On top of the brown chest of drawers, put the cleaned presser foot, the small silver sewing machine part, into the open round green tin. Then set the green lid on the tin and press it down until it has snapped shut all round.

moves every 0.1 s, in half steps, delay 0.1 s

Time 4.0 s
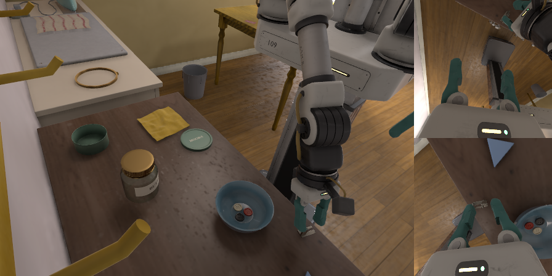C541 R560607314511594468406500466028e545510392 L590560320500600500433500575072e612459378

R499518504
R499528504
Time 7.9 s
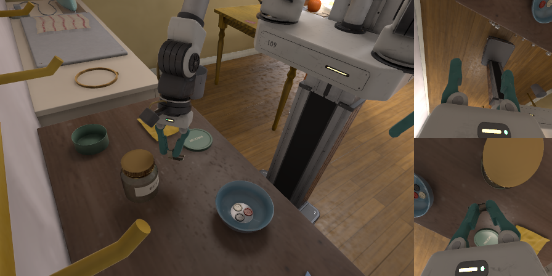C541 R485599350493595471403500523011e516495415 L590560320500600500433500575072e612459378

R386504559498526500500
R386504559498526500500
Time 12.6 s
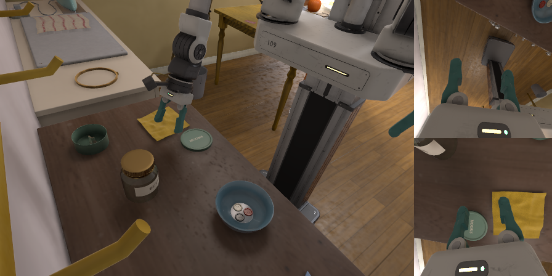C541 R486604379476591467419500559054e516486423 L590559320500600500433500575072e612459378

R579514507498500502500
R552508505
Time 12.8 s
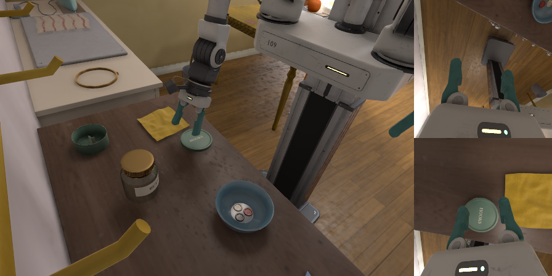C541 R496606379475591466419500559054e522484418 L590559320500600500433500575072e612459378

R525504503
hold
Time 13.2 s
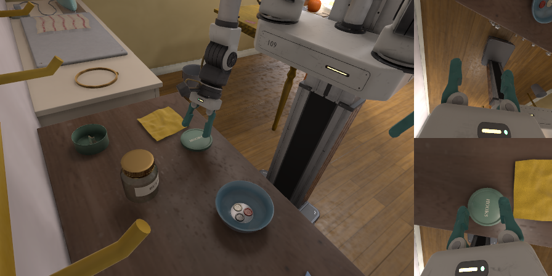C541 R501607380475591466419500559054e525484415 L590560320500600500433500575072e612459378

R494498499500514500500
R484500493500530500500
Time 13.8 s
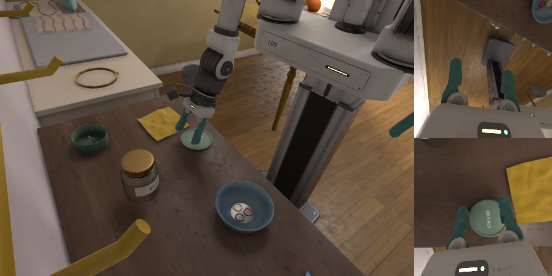C541 R494611375468591473436500577054e529490408 L590560320500600500433500575072e612459378

R486532491
R496522501
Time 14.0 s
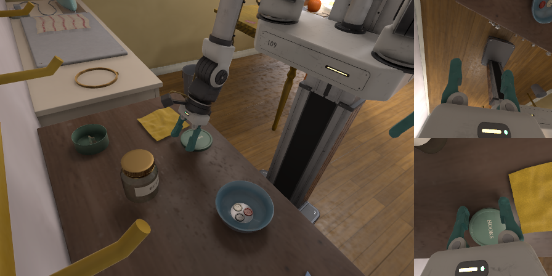C541 R492614373468591473437500578054e528492407 L590560320500600500433500575072e612459378

R503510505
R510502508
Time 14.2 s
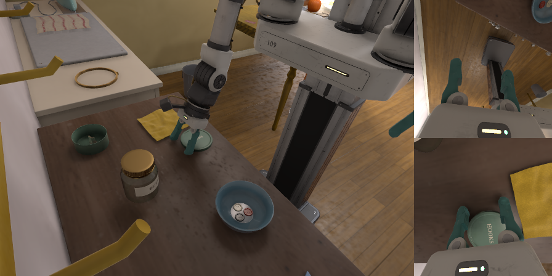C541 R492616374468591473437500577054e526495406 L590560320500600500433500575072e612459378

R519500514
R527498521
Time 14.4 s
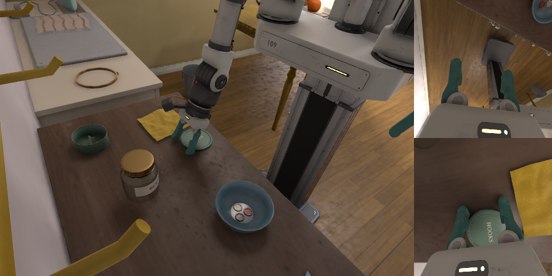C541 R494616375467591473437500577054e527495406 L590560320500600500433500575072e612459378

R534498525
R539498528e519492494
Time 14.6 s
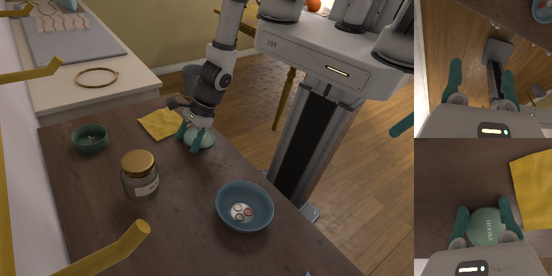C541 R496616377467591473437500577054e527494406 L590560320500600500433500575072e612459378

R541500530e521492491
R541500528e515494495
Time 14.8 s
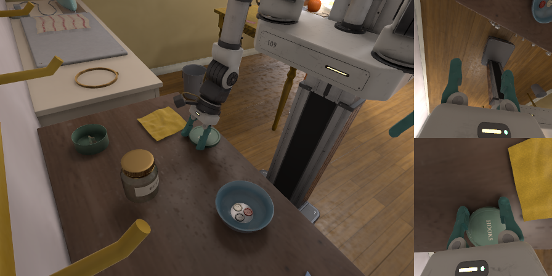C541 R500616380467591473437500577054e529493406 L590560320500600500433500575072e612459378

R531498522e508496498
R522496516e506494501
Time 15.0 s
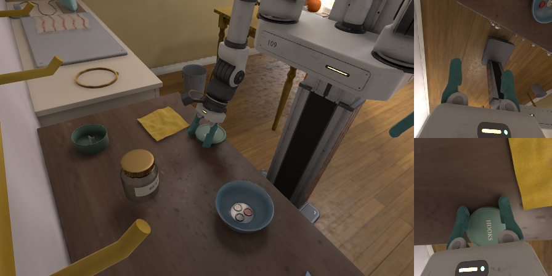C541 R504616382467591473437500577054e530492405 L590560320500600500433500575072e612459378

R512488510e507488505
R505480505e504482509
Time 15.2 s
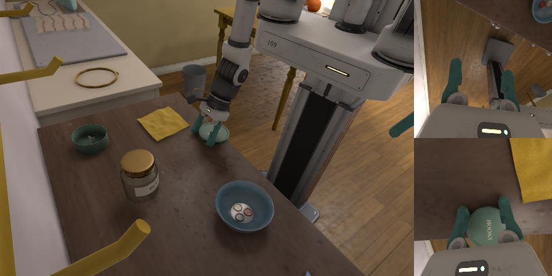C541 R506616383467591473437500577054e531492405 L590560320500600500433500575072e612459378

R500484502e485486517
Re464498524
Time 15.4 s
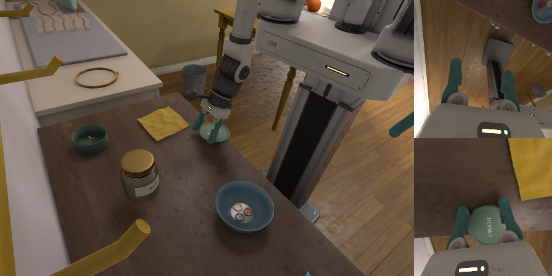C541 R507614384467591473437500577054e532490406 L590559320500600500433500575072e612459378

R498498502e451502531
Re448504536
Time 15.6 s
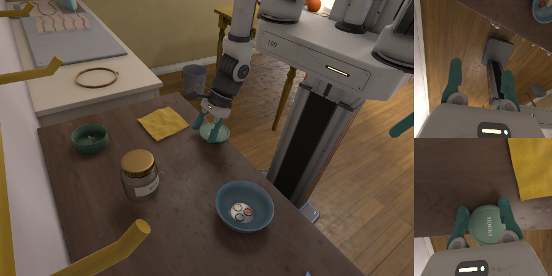C541 R506614383467591473437500577054e528489409 L590560320500600500433500575072e612459378

Re445508540
Re444514543
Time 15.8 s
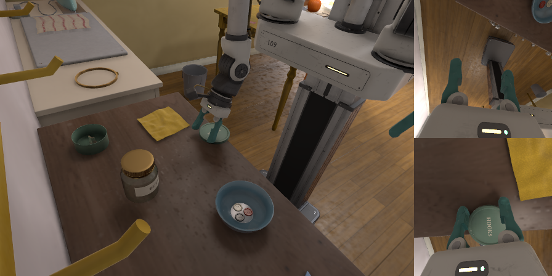C541 R506613384467591473437500577054e523489412 L590560320500600500433500575072e612459378

R500498502500500500500e441518548
Re440524552
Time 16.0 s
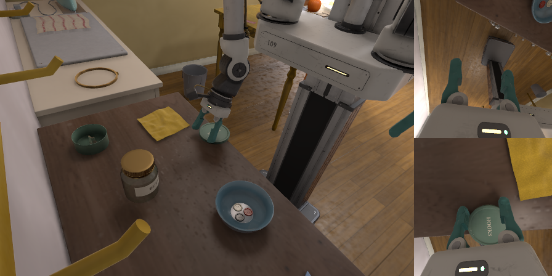C541 R506613384467591473437500577054e517491416 L590559320500600500433500575072e612459378

Re442530555
Re443538559
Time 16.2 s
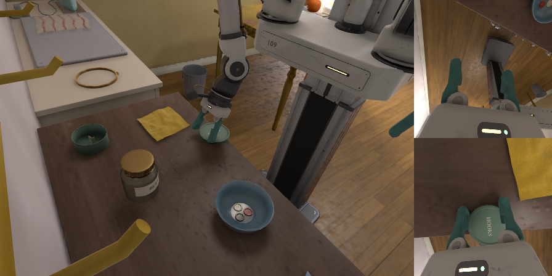C541 R506613384467591474437500578054e508494425 L590560320500600500433500575072e612459378

Re445546565
Re447554569
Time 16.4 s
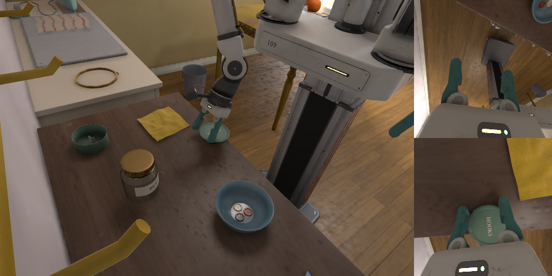C541 R506613384467591474437500578054e505496428 L590559320500600500433500575072e612459378

Re450562572
Re457570575
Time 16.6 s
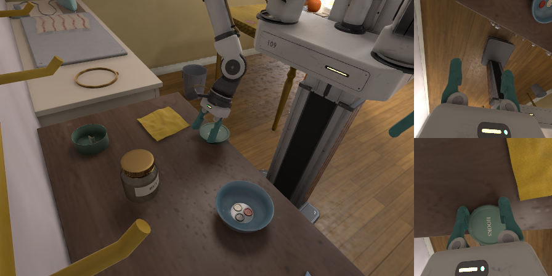C541 R506613384467591474437500578054e500502435 L590559320500600500433500575072e612459378

Re467580573
Re475590575
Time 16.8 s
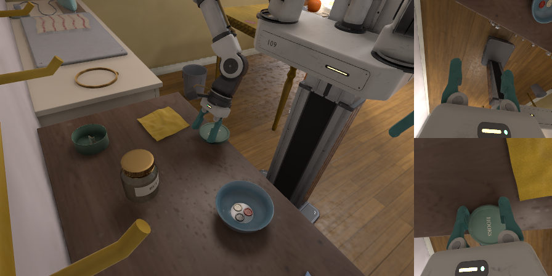C541 R506613384468591474437500577054e495509443 L590560320500600500433500575072e612459378

Re485596573
Re497602570
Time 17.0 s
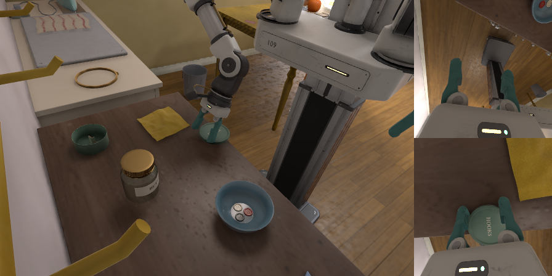C541 R506613384468591474437500578054e492518451 L590559320500600500433500575072e612459378

Re508604566
R502492502498500502480e514586554
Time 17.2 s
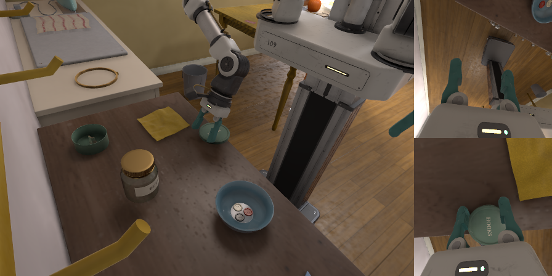C541 R506613384468591473437500577054e491528458 L590559320500600500433500575072e612459378

R508470507499496506500e509536533
R512458508498488517500e500492510
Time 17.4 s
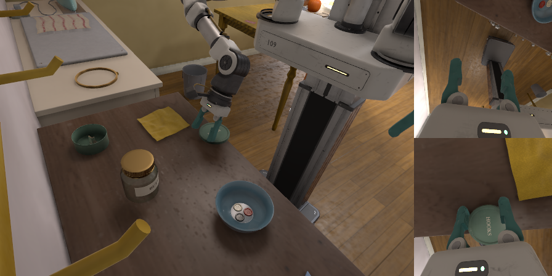C541 R506612384467591473437500577054e493537465 L590559320500600500433500575072e612459378

R510468508496478529500e497478495
R507482505497470542500e494476481
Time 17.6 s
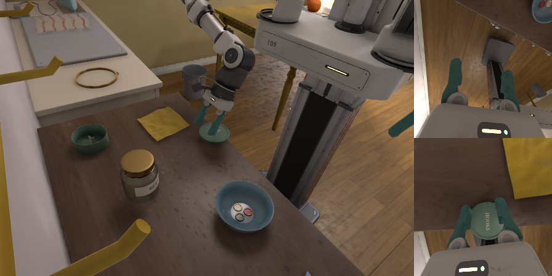C541 R507607385462587470432496574034e493537466 L590560320500600500433500575072e612459378

R505492503500466549500e494482464
R505496503501466553500e495488456
